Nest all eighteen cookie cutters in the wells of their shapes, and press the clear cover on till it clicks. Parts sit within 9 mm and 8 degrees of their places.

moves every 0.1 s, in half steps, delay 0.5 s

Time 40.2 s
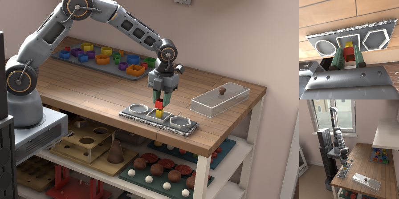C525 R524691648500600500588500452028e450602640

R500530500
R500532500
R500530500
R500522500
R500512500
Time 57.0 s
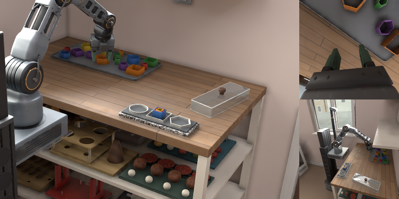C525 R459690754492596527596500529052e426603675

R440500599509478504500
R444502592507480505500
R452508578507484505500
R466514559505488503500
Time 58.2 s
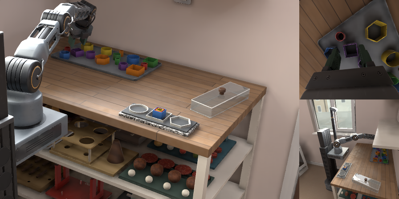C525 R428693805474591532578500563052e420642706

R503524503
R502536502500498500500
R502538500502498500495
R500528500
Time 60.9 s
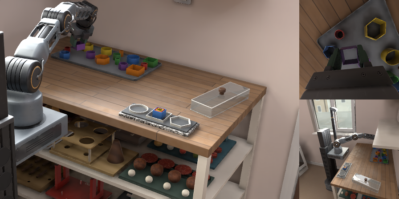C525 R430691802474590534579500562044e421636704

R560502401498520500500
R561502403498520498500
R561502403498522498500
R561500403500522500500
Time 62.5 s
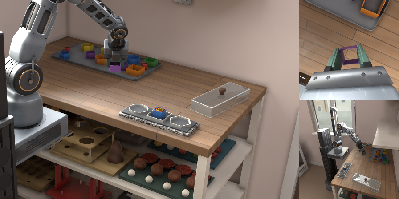C525 R480685722498590543600500505044e427594654

R563500402500522500500
R564500402500520500500
R564500402498520500500
R563502402498522500500
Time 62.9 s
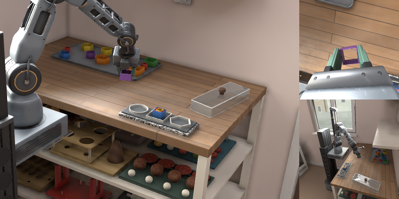C525 R493685701505590543599500489044e428592647

R563502402500522500500
R560504409500520500500
R552508421498518500500
R539514442498514500500
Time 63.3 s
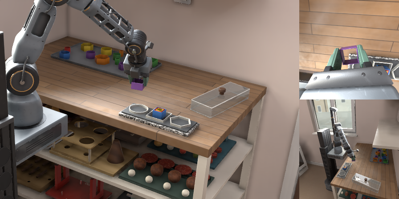C525 R505685680511590542596500473044e432593641

R524516462500510498500
R514514479
R508510490500502500500
R503504497
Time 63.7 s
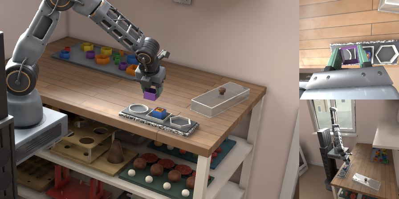C525 R518685659517590539591501459044e438595636

hold
hold
hold
R500506502
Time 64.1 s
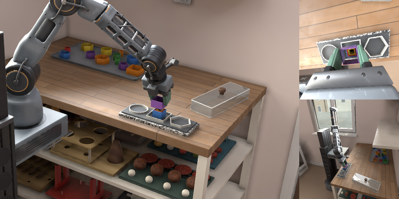C525 R524688649520590537588500452044e442597633

R500512502498498500500
R500522502
R500530500500500500500
R498534500
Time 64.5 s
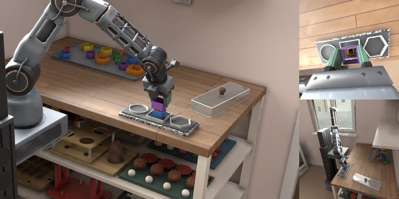C525 R524689649520591537588500452044e443598633

R500530500
R500522500
R500512500
hold
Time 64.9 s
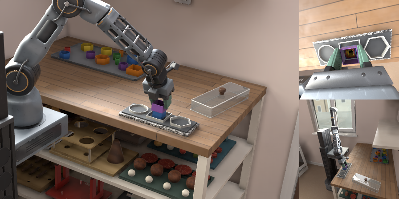C525 R524692649520591537588500453044e444599633

hold
R500500500500500500510
R500500500500500500508
hold
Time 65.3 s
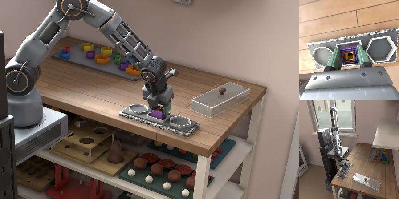C525 R525698649520591537588500452044e447601633

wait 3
R500496500
R500480500
R500462502500500500508
R498460511502506502500
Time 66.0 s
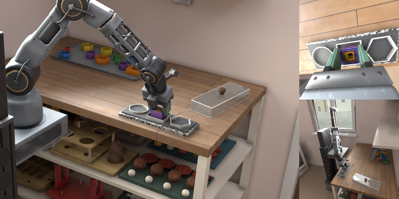C525 R525698649520591537588500452051e448601633

R498470527505516505500
R497484552511530512500
R497494572514542515500
R495500591519552520500
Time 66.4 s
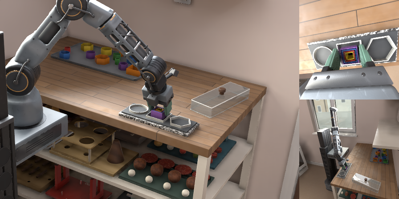C525 R525696649520591537588500452052e447600633

R494500602522558524500
R493500608524562525500
R495498610524562525500
R493498608524562527500
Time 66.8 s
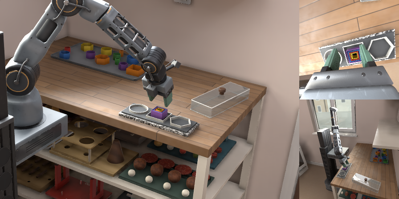C525 R524690655521590538582506442059e443598635

R495498608524560527500
R495498608525560529500
R493500610525560529500
R495498610527560531500
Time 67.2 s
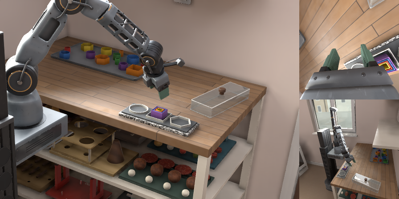C525 R523690676523588543549527417060e443598642

R495498610527558531500
R495498608527558531500
R495498608528556533500
R495498610528556535500
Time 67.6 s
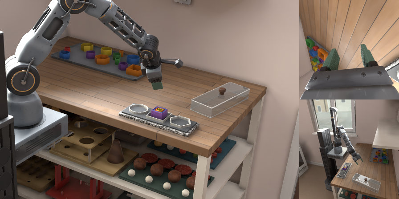C525 R522689699525585547502548412060e444600650

R495498610528556535500
R495498610528554535500
R495498610528554535500
R495498610529554537500
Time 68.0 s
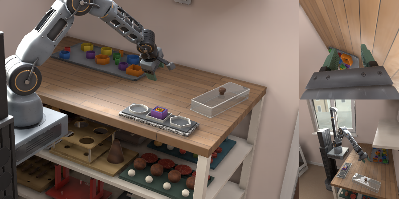C525 R521689723527581552455558432060e445605660

R495498610530554536500
R495498610531552538500
R497500607529550539500
R496502593526544535500
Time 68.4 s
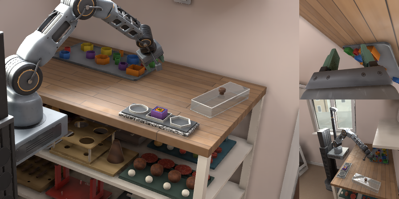C525 R519689746528577557420552469060e447612670

R496506577522536528500
R499512553516526519500
R501516534511516512500
R502510518506508507500
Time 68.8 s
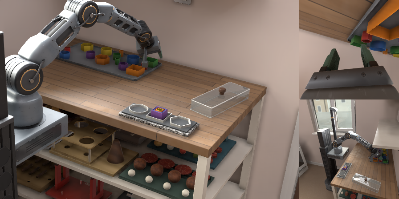C525 R518689769530573561405528513060e448623682

R501504506
R500502500
hold
hold
